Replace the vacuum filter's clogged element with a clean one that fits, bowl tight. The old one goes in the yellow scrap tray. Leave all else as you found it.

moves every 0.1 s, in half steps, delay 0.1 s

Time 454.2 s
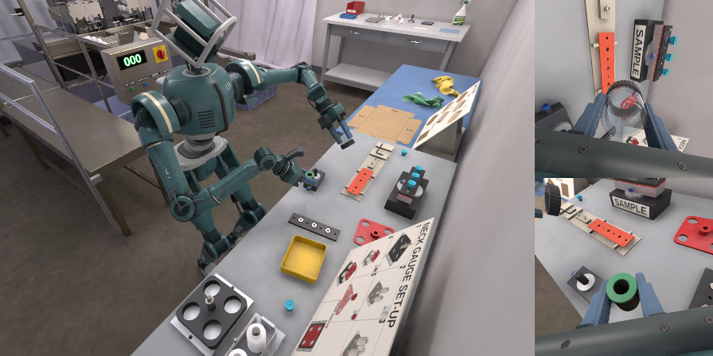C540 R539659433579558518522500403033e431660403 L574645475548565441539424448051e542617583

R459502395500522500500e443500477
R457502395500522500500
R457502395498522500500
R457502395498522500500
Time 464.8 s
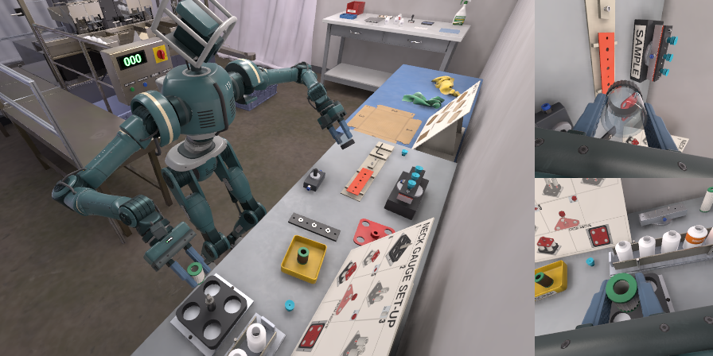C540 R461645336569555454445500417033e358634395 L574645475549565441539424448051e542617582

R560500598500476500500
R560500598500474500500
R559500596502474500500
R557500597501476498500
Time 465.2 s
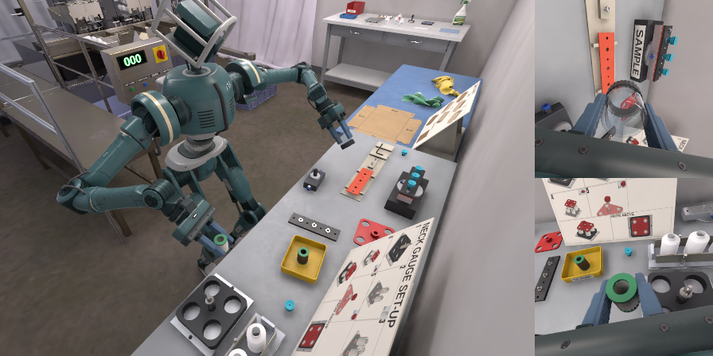C540 R474646357576556467461500408033e362637394 L574645475549565441539424448051e542617582

R557500597500476498500
R558500599500474500500
R557498597500474500500
R557498597500476500500
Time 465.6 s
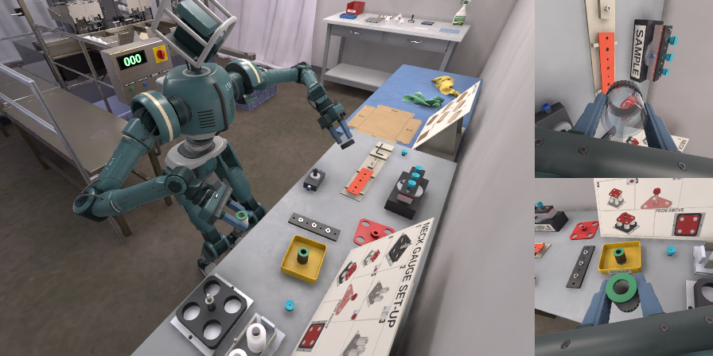C540 R486646378581555482478500402033e371643392 L574645475549565441539424448051e542617582

R557500597500476500500
R556500599502476500500
R555500597502476500500
R555498597500476500500
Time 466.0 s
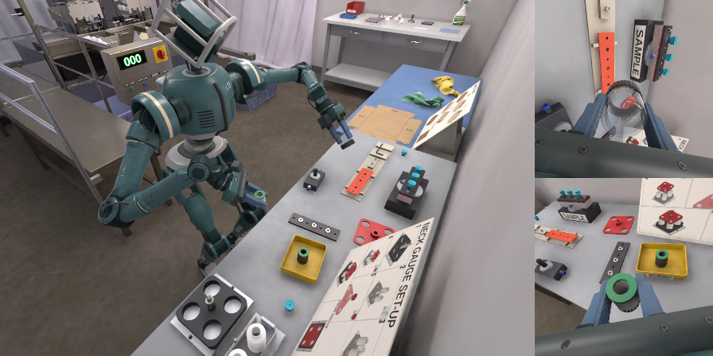C540 R499646399583555497496500400033e386651391 L574645475549565441539424448051e542617582

R555498597500474500500
R555500597500474500500
R555502597500476500500
R553506596502476500500
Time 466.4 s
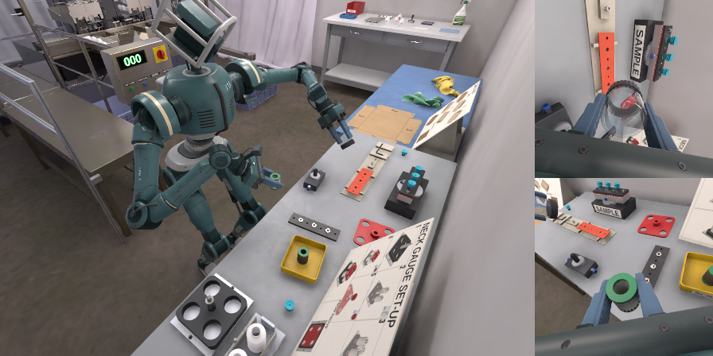C540 R512646423582556513516500401033e409657393 L574645475549565441539424448051e542617582

R552516592501476498500
R551528588500476498500
R547540587500476500500
R543546580500478500500
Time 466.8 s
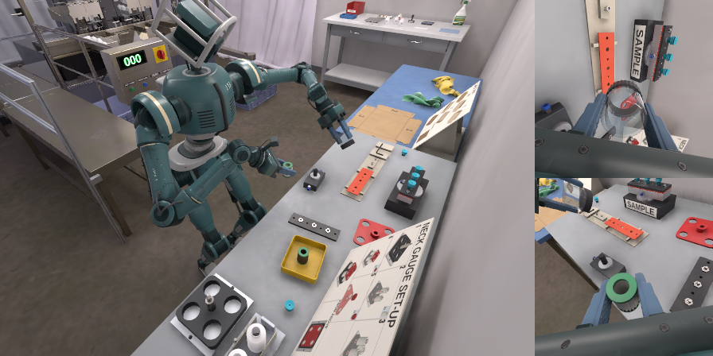C540 R522650440579555526532500405033e419660398 L574645475549565441539424448051e542617582

R532540562500482500500
R520528540502488500500
R511514518502494500500
R503504505
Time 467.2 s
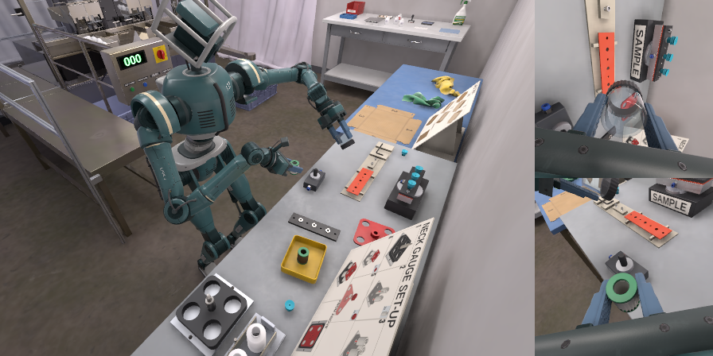C540 R529658452575555536543500410033e427663404 L574645475549565441539424448051e542617582

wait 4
R500500498
hold
hold
hold
R512500505
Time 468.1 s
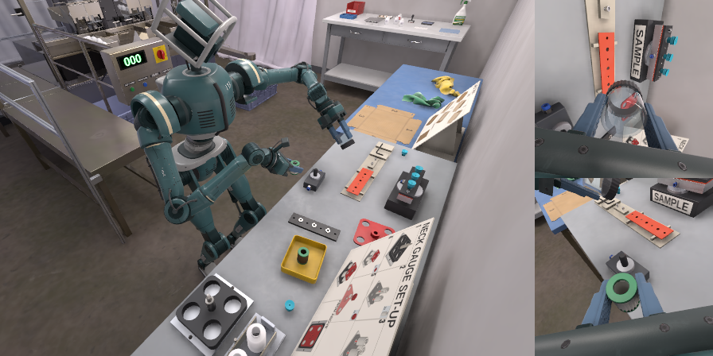C540 R529658452575555536543500410033e427663404 L574645475549565441539424448051e542617583

R526502512
R547504523
R564504531
R573504535
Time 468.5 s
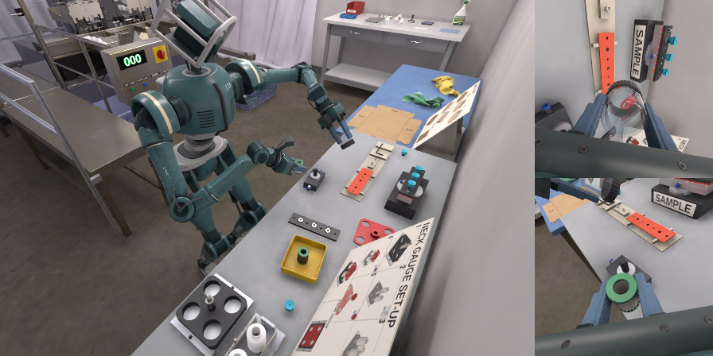C540 R534658454575555536543500410033e432662406 L574645475549565441539424448051e542617582

R572506533
R559510529
R542514520
R523520511
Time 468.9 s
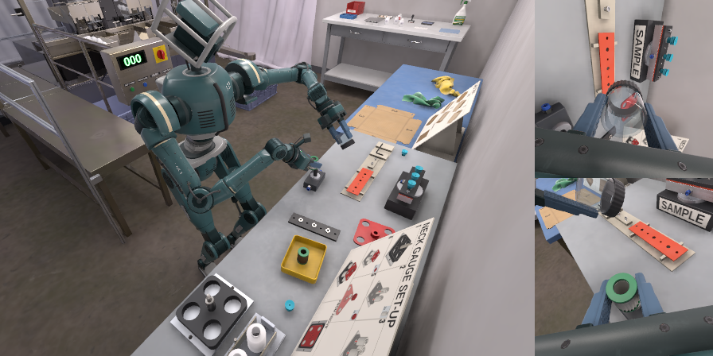C540 R550660462575555536543500410033e446660415 L574645475549565441539424448051e542617582

R507524502
R500522500
R500514500
R500506500
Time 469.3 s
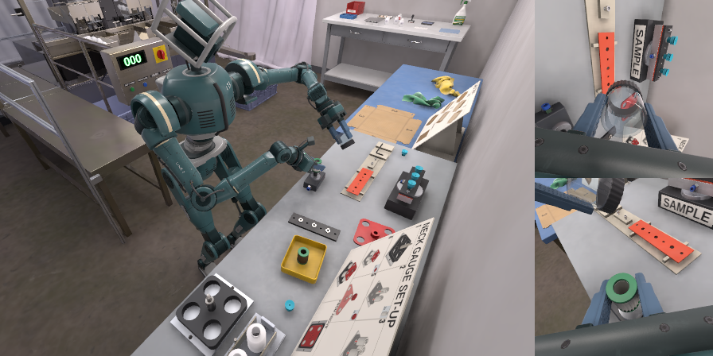C540 R552664463575555536543500410033e445661416 L574645475549565441539424448051e542617582

hold
R500500500
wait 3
R500506500
R500516500
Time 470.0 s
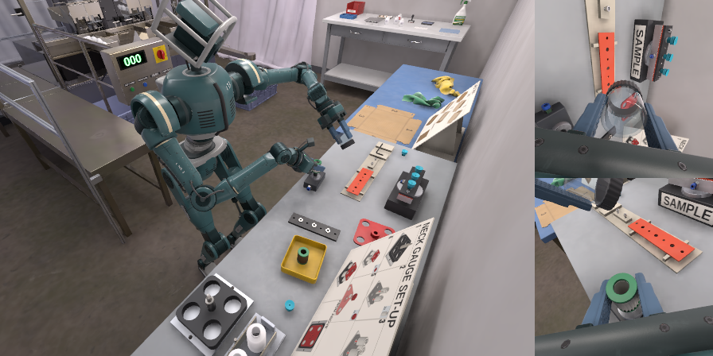C540 R552665463575555536543500410033e445661416 L574645475549565441539424448051e542617583

R500526500
R500528500
R500522500
R500514500
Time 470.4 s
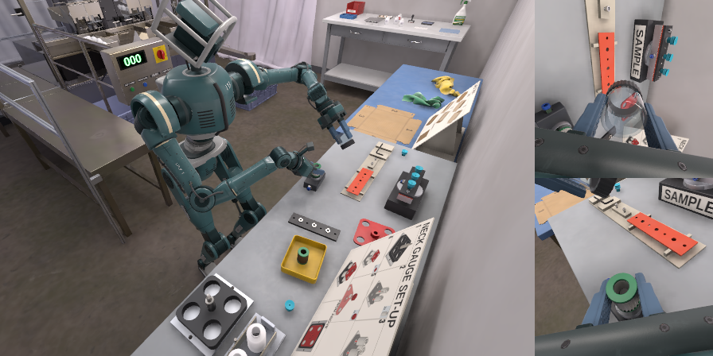C540 R552671463575555536543500410033e444663417 L574645475549565441539424448051e542617583

hold
hold
R500504500500500500537 L493504496502496508500
L483508488506492517500
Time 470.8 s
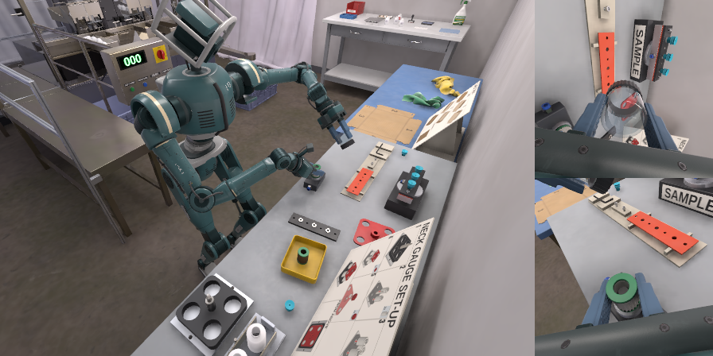C540 R552671463575555536543500410034e443663417 L574645475548565442539424448051e542617582

L468512479516488529500
L454518474524484537500
L445520470531484540500
R500500498500498500511 L443518469533488539500e534502399
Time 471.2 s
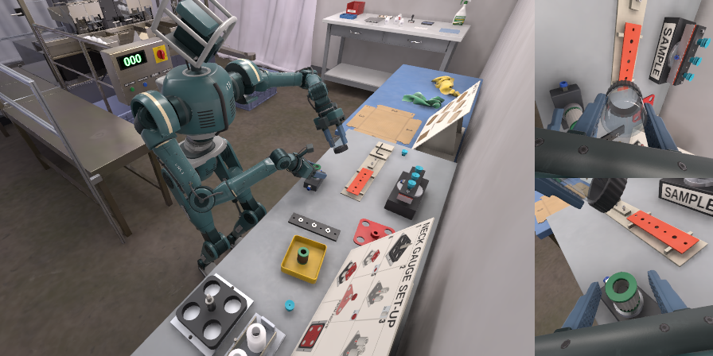C540 R552672463575555536543500410069e443664417 L566648471537582456560443444051e548619571

R497500497500494500500 L441516470534490537500e527494394
R495502495501488498500 L441516471536490536500
R489504490505476495500 L444514473537490534500
R486504487507468494500 L448512474534490531500e504490410
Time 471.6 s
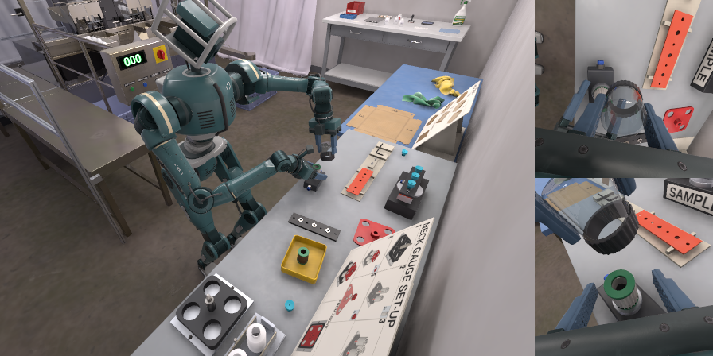C540 R551672462573554541549500413077e443663415 L554652465514597482576477439051e554620549

R486502485507464494500 L460510479526490522500e502476434
R486504485508464492500 L474506486516492515500e501474463
R483504484508464492500 L486502495508494508500e500488484
R484504485506464492491 Le500494498
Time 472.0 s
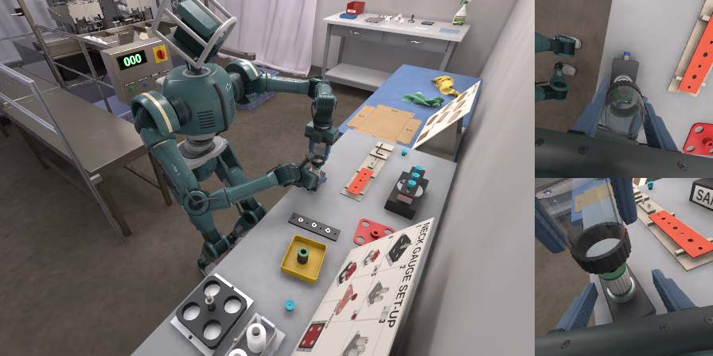C540 R548673458563547562570501428077e441660410 L547654461500600500581500442051e554616535

R484506487506464492500e515498509
R487510489506468492500
R490522492505480495500
R495530497501490498500
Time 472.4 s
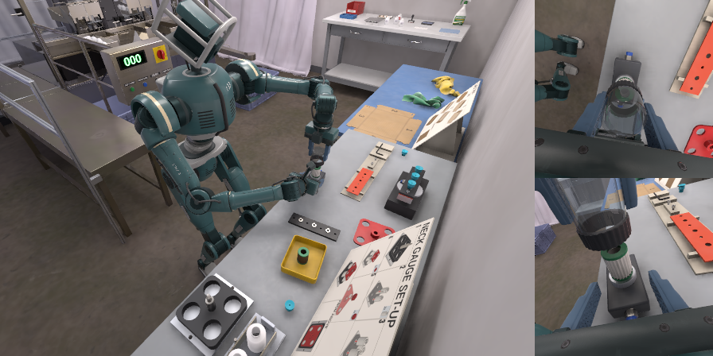C540 R545675455548541577585500447068e443660411 L546654461500600500582500443051e554616534

R498532499 L500500500
R500522500500500500473
R500512500
hold
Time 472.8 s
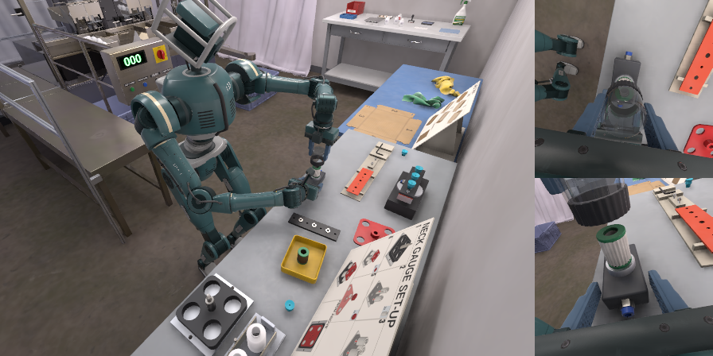C540 R544680455547540579586500449062e444661413 L546654461500600500582500443051e554616534

hold
hold
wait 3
L500520500
L500540500
